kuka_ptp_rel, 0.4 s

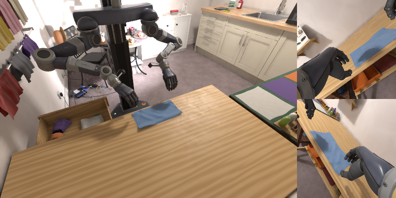R joints 55 85 -118 117 10 -36 78, 473 -101 862, 28 14 -95, 81 49 31, 40, tips 15 19 124, 21 74 125, 4 74 125, -13 75 122, -28 77 109. L joints 88 55 -126 126 -14 -47 67, 442 176 855, 44 -7 -89, -88 14 -45, 28, tips 15 -25 125, 21 -69 125, 4 -69 126, -13 -69 122, -28 -71 109. Torso joints 530. Base. Camera 1077 -262 1449, -68 30 -67, 43 90 -3

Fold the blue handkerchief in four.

R: PTP_REL {A1 2.20, A2 -1.85, A3 3.74, A4 -0.55, A5 9.11, A6 2.00, A7 -11.92}
R: GRIP(40.8)
L: PTP_REL {A1 -0.34, A2 1.66, A3 1.22, A4 1.07, A5 2.55, A6 -0.22, A7 -0.58}
L: GRIP(28.7)
SET_torso({t1 -1.5})
